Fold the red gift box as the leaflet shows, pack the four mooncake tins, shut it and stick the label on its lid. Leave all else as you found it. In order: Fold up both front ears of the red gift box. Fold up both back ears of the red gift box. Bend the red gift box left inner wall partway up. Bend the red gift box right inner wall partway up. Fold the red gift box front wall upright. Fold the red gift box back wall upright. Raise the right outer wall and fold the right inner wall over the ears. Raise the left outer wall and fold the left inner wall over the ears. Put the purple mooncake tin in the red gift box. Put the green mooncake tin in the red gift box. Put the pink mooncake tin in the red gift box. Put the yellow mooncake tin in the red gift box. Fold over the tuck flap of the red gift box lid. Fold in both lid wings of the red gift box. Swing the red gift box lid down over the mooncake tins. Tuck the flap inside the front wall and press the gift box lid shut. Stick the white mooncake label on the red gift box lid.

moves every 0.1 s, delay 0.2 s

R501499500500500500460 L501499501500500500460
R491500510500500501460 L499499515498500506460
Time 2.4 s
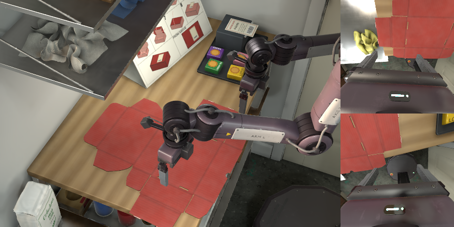C549 R566802524500600500552500585110e656750541 L505785444500600500552500585110e593750447

R474500525499500502460 L496498539495499514460
R472500536499501505460 L500499555495499517500
R483500542500502507467 L508502559498499516500
R500499545501501509500 L517504557502501514460
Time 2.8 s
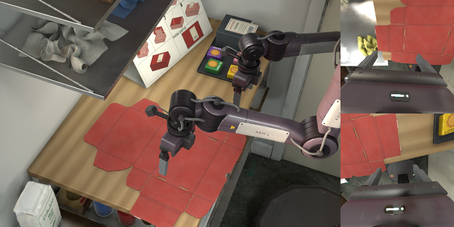C549 R557802533497600499553503585074e650749542 L503785458484599494550513585101e599750443

R515496543502501511500 L525505555505502511469
R526494540504501511500 L531506552507502509500
R533492538506501510500 L535506549509502507500
R535490538508501510500 L538506546510502504500
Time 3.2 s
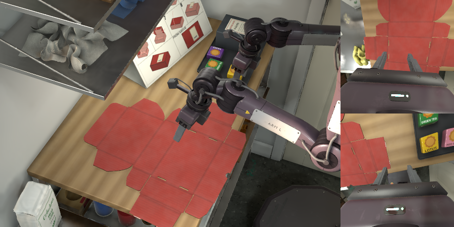C549 R562801552482598502553508584055e662751545 L513788483467594500549517585056e606750433

R534487538509500509500 L541506544510502502500
R529486537509499508500 L541506539509502501500
R524485535509499507500 L539505533509502500500
R517487527508500504500 L530503523507501500500
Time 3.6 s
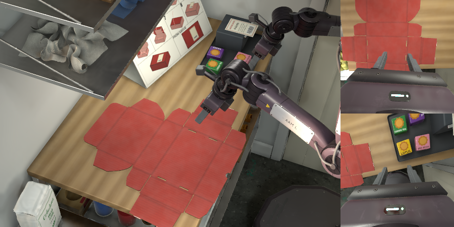C549 R576796569468594514552505585055e683749551 L530791502463592514551507586056e611748427

R510492516505500502500 L519501514505501500500
R504496507503500502500 L509500506
R501498502501500501500
L501500499
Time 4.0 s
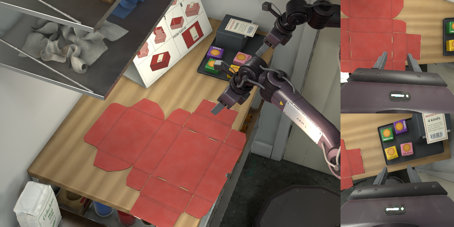C549 R581792578463590522552500586055e691746555 L539792509463591522552500585056e613748425

R501500499
hold
hold
L501499500
R502499499
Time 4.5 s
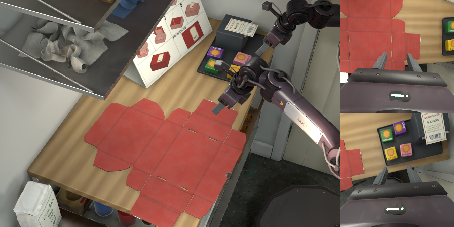C549 R581792578463590522552500586055e691746555 L539792509464591522552500585056e613748425

L501499499
hold
hold
hold
B501504503
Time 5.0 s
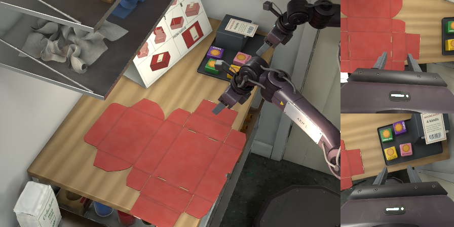C549 R581792578463591522552500586055e691746555 L539792509464591522552500585056e613747425

B502514509
B504527517
B505538525
B507547532
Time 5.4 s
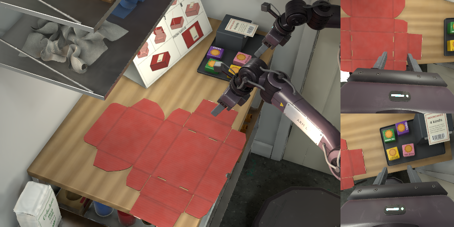C549 R576792573463590520550501587055e685746551 L536791503463591520550501587056e611748420

R499499496 B507553536
B507555536
B507553535
B506547532
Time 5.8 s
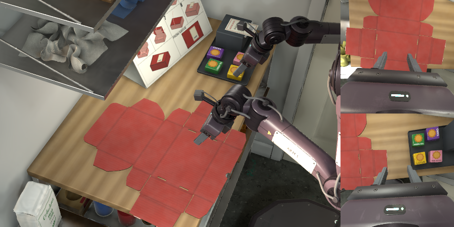C549 R552792544461591517540500592055e665746537 L520792471461591517540500591056e605747398

B505538526
B504527518
B502514510
hold
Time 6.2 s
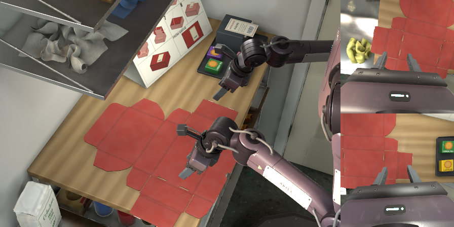C549 R537792521460591514533500595055e650746523 L511792446460591514533500594056e601747380

hold
hold
hold
hold
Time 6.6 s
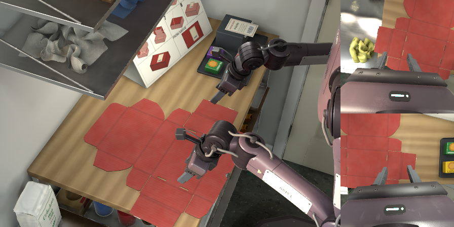C549 R537792522460591513532501595055e649746522 L511792446460591513533501595056e600747379

hold
hold
hold
hold
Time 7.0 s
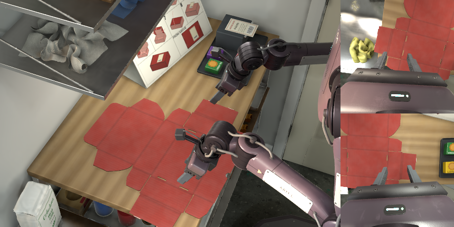C549 R536792521460591513532500595055e649746523 L510792445460591513532500595056e601748380

hold
R501504500e499506499 L501504500e499505501
R500512499e499513499 L500512499e500513501
R500516499e499517499 L500516499e500517501
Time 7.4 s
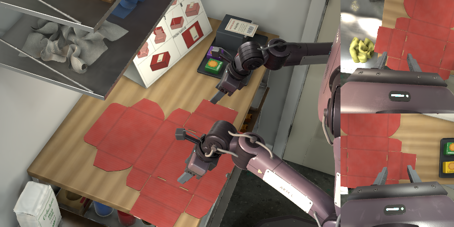C549 R537793521460591513532500595055e649747523 L511793446460591513532500595056e601748380

R501513499e499515500 L501513500e500515501
R501506500e499508500 L501506500e499508501
hold
hold
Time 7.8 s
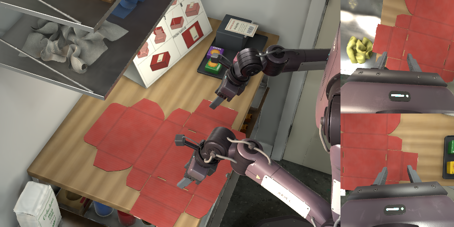C549 R536799521460591513532500595055e649753523 L510798446460591513532500595056e601754380

hold
hold
R516513488498503495500 L510517491497504494500
R532527477497507490500 L518533483494508488500
R539532474497508488500 L520537482494508487500
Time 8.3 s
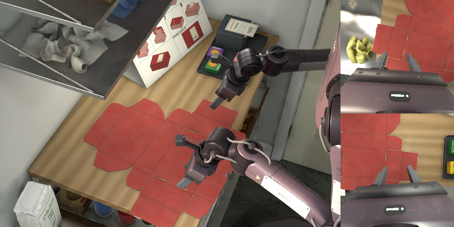C549 R537799521460591513533500594055e649752523 L511799445461591513533501594056e603754381

R537532476496508487500 L517535484493507488500
R529532479496507487500 L513533488493505489500
R520532485496505487500 L507530491493503490500
R511529492497502488500 L503525495493501491500
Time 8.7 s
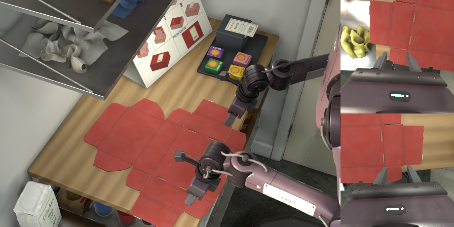C549 R553813510480597511544499590055e651751523 L519815438481598507544503590056e606755388

R504525497497501489500 L502520498494500492500
R501518500497500492500 L501515500496500495500
R500512501498500495500 L502510501498499497500
R498505505499498498500 L504504503499497498500
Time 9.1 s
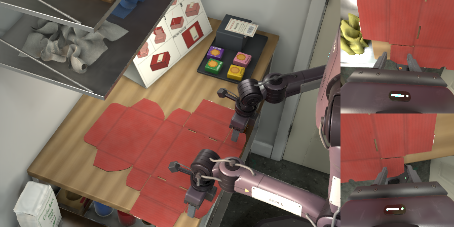C549 R556826507498600507546495589055e646755514 L520826436494600498546505589056e599756391

R494503511500496499500 L506503506500495499500
R490503516501495500500 L506503509500494500500
R488503518501494500500 L506503510500494500500
R487503519501494500500 L505503510499495500500
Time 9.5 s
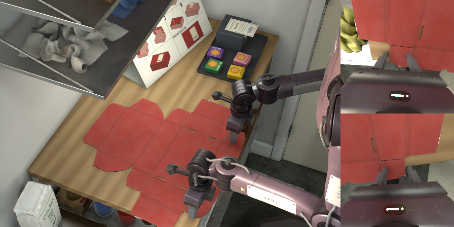C549 R555827509501600505542495591056e642756511 L521827437496600497542505591055e598757392

R487503519501494500500 L505503510499495500500
R490503517501495500500 L506503509500495500500
R492502514501496501500 L506502508501495501500
R495498509500498504500 L504498506503497502500
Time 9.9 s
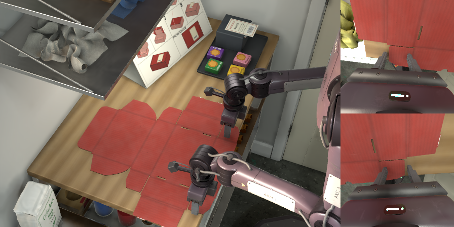C549 R550827516501600504533496594056e638757510 L522827441497600496534505594056e597757393

R498494505499500507500 L502494503506499503500
R501493502499500506500 L502493500506499503500
R502494500499500504500 L502494499
L501497498501500501500
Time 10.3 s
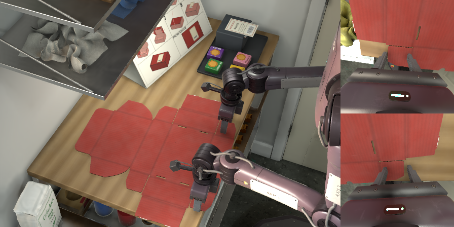C549 R547826519494600501530500595055e640756507 L523826443494600502530500595056e603756394

hold
hold
hold
R502502498498500501500 L501502498502500499500
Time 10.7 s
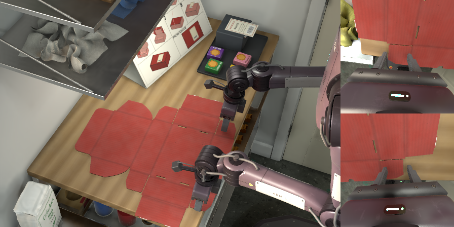C549 R548825519492600501530502595055e641756507 L524825443493600504530498595056e603756394

R502505495496500501500 L502505495504500498500
R502507495496500499500 L502508496503500498500
R502507498498500498500 L501508499501500498500
R501505499 L500505500
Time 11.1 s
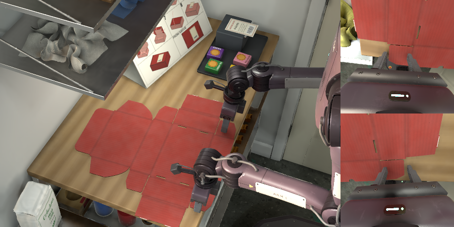C549 R548827518492600497530505595055e640756503 L524827442495600508530494595056e606756398

hold
hold
hold
Le499501497
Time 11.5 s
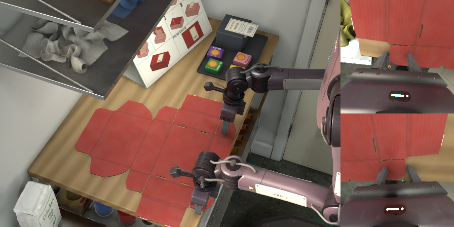C549 R548828517493600496530505595055e639756503 L524828441497600507530494595056e605756398

hold
L500503500501501500500e497500496
R500503498 L501503501e497500495
R500503494 L502503503e498500498
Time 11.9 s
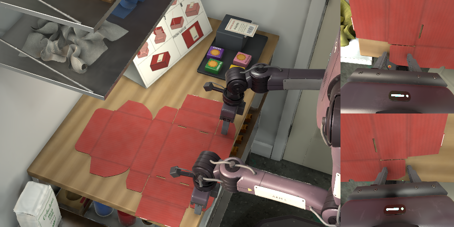C549 R548828517493600497530505595055e639756504 L524828441497600507530495595056e604756396

R499501491 L503503506
R499497490499500502500 L504502509
R499493493499500504500 L505501510
R499488494500500505500 L505496508503500502500
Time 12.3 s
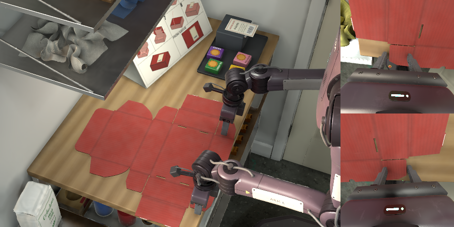C549 R548828516493600497530505595056e639756504 L524828442497600506530495595056e603756394

R499485492500500506500 L505490509503500503500
R498483488500500507500 L505485510504500505500
R497483484500500508500 L505482512505501506500
R495484480499499508500 L506481515505501507500
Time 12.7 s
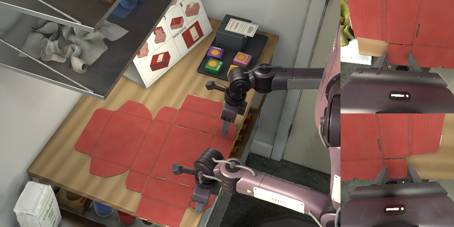C549 R548823515487599499531505595057e645755505 L525825443493600506530496595058e605756391

R494487476497500508500 L508481520506500507500
R493491472496500508500 L509484526507500506500
R492497468494499507500 L511488531509500505500
R491505467491499505500 L512495535511500503500
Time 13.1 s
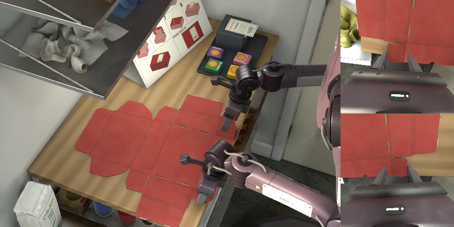C549 R546814510476597502531506595058e649754510 L526816447482598511530495595058e605754384

R491514468489499504500 L512505536511501499500e514502515
R493524472487499502500 L511518534512501495500e521503528
R495533478487499499500 L509529530512501492500e528502539
R497539487487500496500 L506538521510501491500e527500544
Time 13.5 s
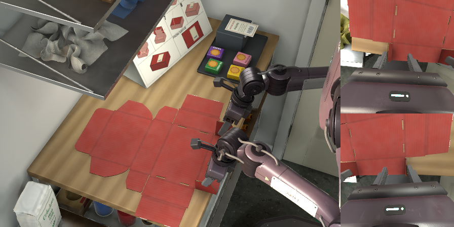C549 R542809497466594494529516594054e648754503 L530809459476595522530486594056e606754386

R497538494489500496500 L502543511507501490500e519499540
R494514491491499498500e486498481 L501519512508501493500e509496533
R502508493495498498500 L505510504505501495500
R504503495
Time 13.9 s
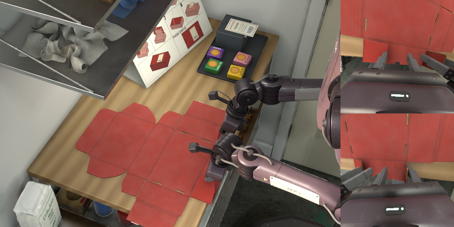C549 R539822492471593479529530591056e643754490 L532822468488593534529471591056e613754401

R503502497499500500500 L505505500
hold
hold
hold
